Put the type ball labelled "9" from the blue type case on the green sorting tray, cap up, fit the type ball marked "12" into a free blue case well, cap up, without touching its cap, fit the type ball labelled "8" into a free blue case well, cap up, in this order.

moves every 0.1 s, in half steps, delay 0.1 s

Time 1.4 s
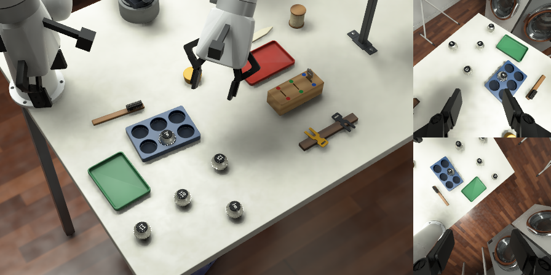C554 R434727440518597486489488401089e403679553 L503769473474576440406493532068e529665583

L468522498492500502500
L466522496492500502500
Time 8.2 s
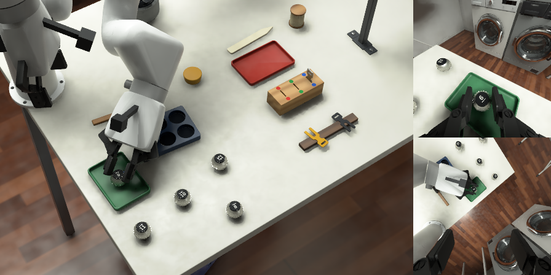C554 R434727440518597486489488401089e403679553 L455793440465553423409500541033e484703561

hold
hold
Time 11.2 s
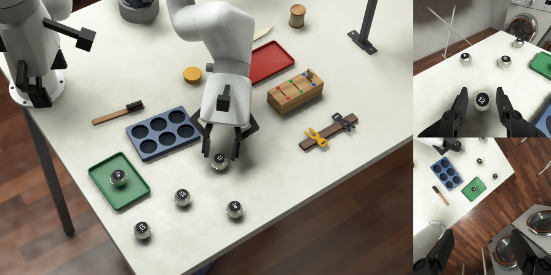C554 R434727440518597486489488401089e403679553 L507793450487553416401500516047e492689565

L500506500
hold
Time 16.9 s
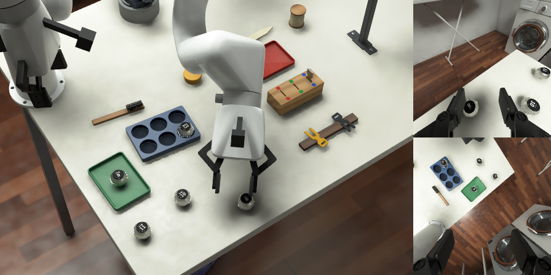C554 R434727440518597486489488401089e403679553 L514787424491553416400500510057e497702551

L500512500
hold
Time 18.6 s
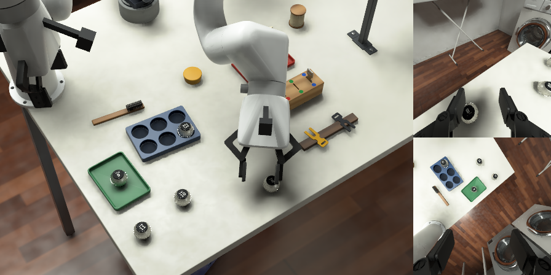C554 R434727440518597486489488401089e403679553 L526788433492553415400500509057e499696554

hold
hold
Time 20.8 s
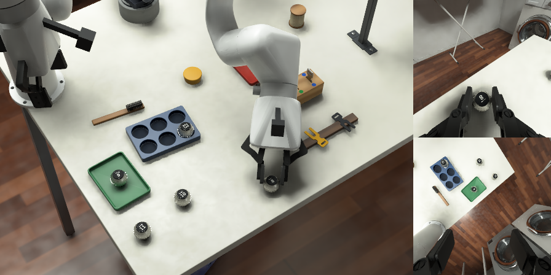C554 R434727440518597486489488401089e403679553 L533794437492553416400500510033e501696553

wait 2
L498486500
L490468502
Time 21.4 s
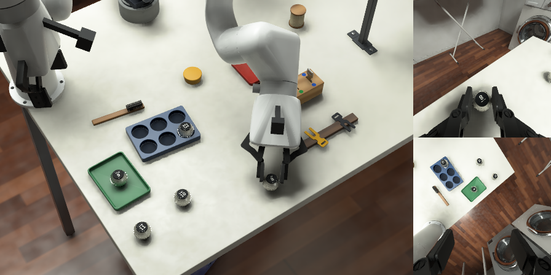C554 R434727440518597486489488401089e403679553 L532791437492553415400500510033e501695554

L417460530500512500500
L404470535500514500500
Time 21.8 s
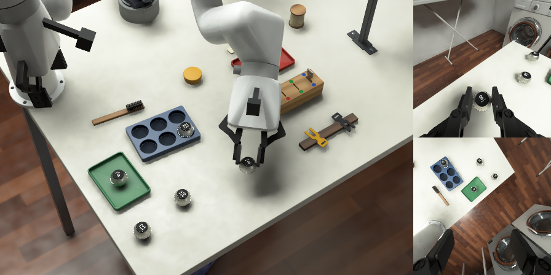C554 R434727440518597486489488401089e403679553 L518783442486553416401500517033e499687562

L390500539500514500500
L388500541500514500500
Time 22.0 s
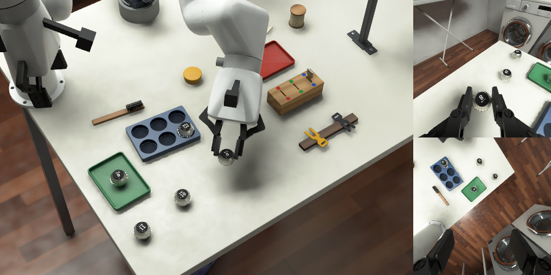C554 R434727440518597486489488401089e403679553 L508783446482553417402500522033e496685566

L392502539500514500500
L392506541500514500500
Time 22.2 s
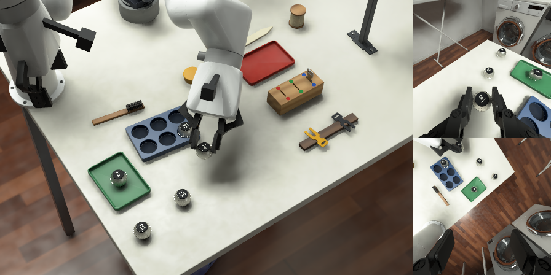C554 R434727440518597486489488401089e403679553 L496782450478553418404500527033e494684570

L398512537500514500500e481500523
L407516533500514500500
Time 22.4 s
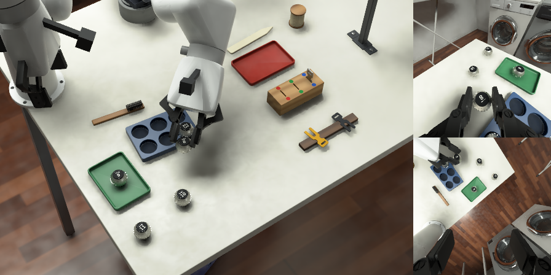C554 R434727440518597486489488401089e403679553 L486783454474553419405500531033e491684573

L429518525500510500500
L445518521500508500500
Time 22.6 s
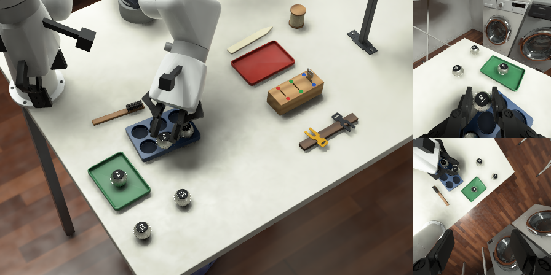C554 R434727440518597486489488401089e403679553 L477785458470553420406500535033e489684575

L471518511
L490516502
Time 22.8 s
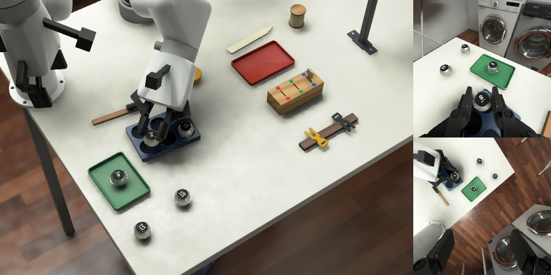C554 R434727440518597486489488401089e403679553 L471786460468553421407500538033e487685576

L500510500
L500504500
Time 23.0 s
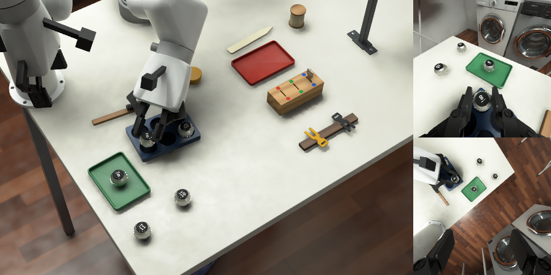C554 R434727440518597486489488401089e403679553 L469788460468553422408500538033e486686576

hold
hold
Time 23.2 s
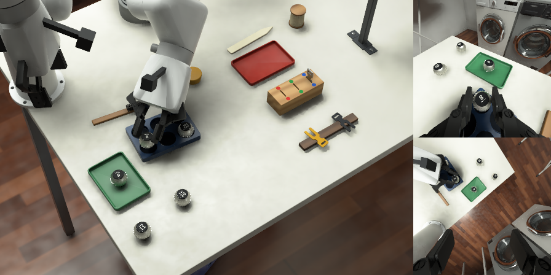C554 R434727440518597486489488401089e403679553 L469788460467553421408500539033e486686576

hold
L500510500
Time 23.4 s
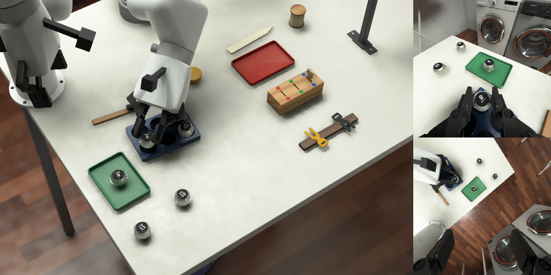C554 R434727440518597486489488401089e403679553 L469789460467553422408500539033e486686576

L502520500
L502526502
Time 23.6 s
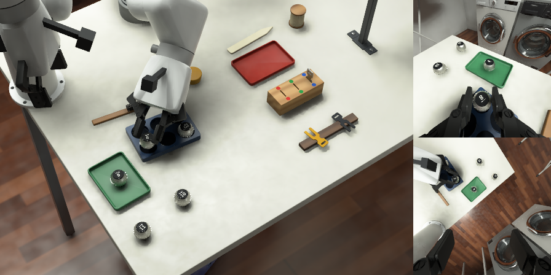C554 R434727440518597486489488401089e403679553 L469790460467553422408500539033e486686576

L500520500
L500512500
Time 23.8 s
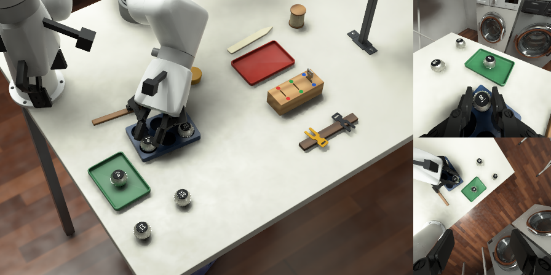C554 R434727440518597486489488401089e403679553 L470792460467553422408500539033e485688575

hold
hold
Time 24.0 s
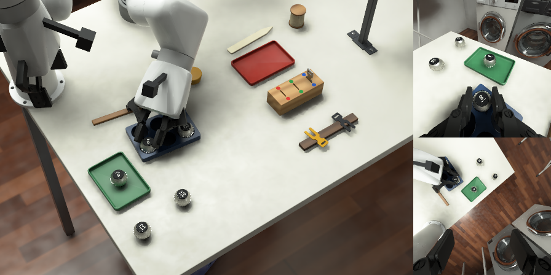C554 R434727440518597486489488401089e403679553 L469793460467553422408500539033e484689574

hold
L500500500500500500515
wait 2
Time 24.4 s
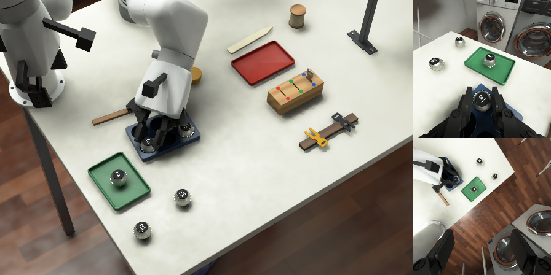C554 R434727440518597486489488401089e403679553 L469793460467553422408500539033e484689574

hold
hold
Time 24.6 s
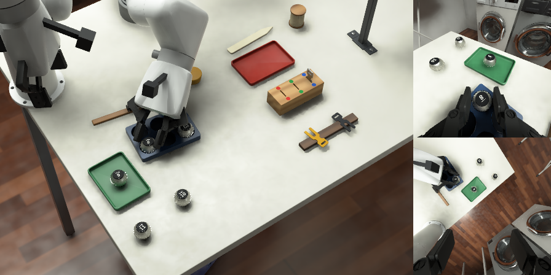C554 R434727440518597486489488401089e403679553 L469793460467553422408500539041e484689574

hold
L500490500
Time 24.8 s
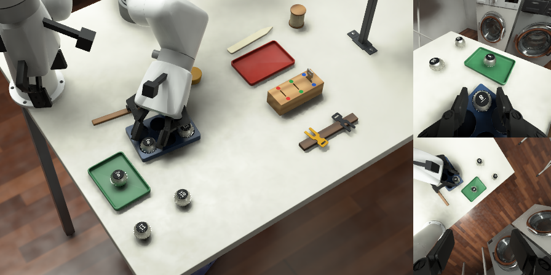C554 R434727440518597486489488401089e403679553 L469793460467553422408500539048e484689574

L500472500
L500450498502500500505
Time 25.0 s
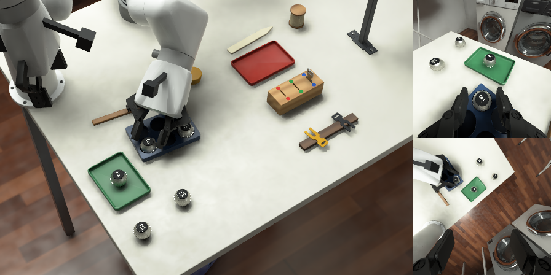C554 R434727440518597486489488401089e403679553 L469792461467553422408500539048e484689575

L500438500506500498500
L500426500508500498517
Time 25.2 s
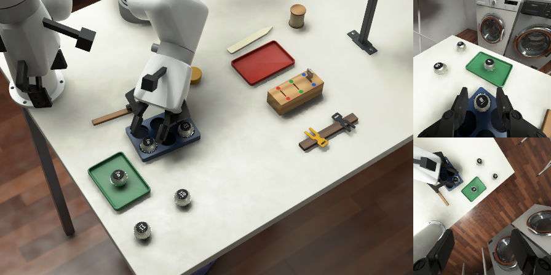C554 R434727440518597486489488401089e403679553 L470787461467553422408500539049e486686576

L498416500512500495500
L500416500512500495512
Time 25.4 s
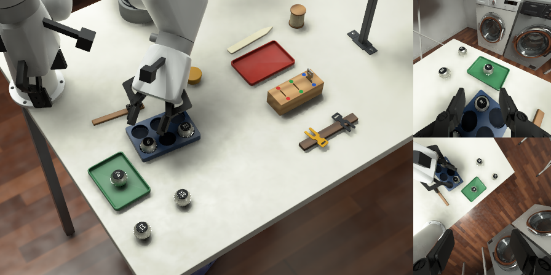C554 R434727440518597486489488401089e403679553 L469780461468556424408500539062e490682577

L500428498510500496500
L502458500
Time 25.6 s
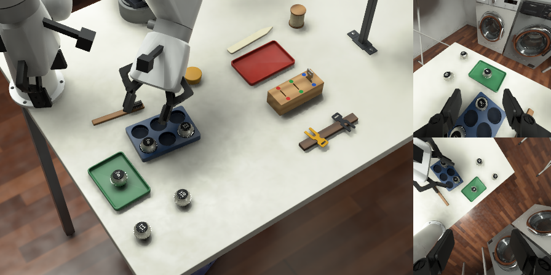C554 R434727440518597486489488401089e403679553 L469771461469559426408500539070e495678579

L498480500504500498500
hold
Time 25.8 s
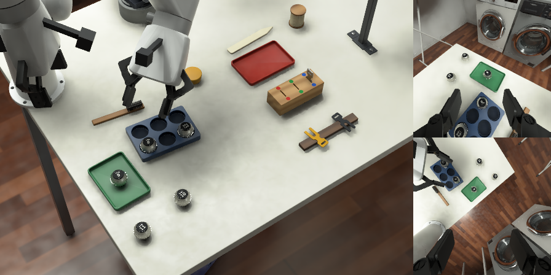C554 R434727440518597486489488401089e403679553 L470767461469561427408500539070e498675579

hold
hold
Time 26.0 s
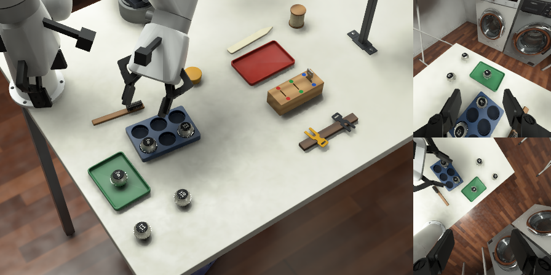C554 R434727440518597486489488401089e403679553 L469767461470562428408500539070e499675579

hold
hold
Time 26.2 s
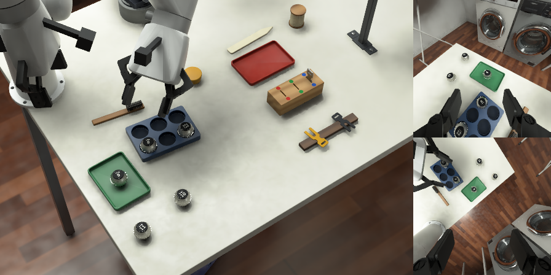C554 R434727440518597486489488401089e403679553 L469767461470562427408500539070e499675579

hold
hold
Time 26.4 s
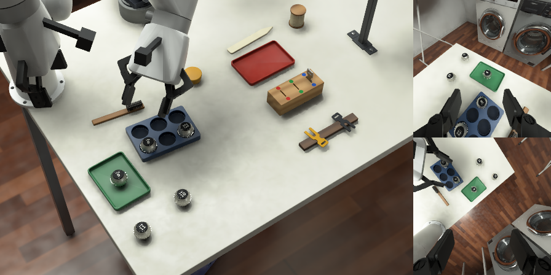C554 R434727440518597486489488401089e403679553 L469767461470562427408500539070e499675579

hold
hold
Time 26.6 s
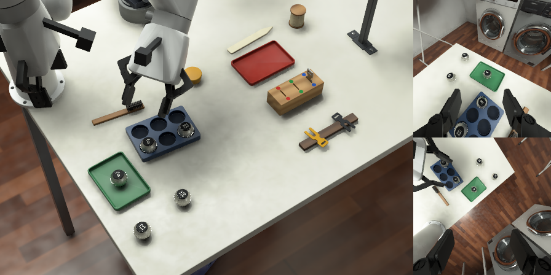C554 R434727440518597486489488401089e403679553 L469767461470562427408500539070e499675579

done
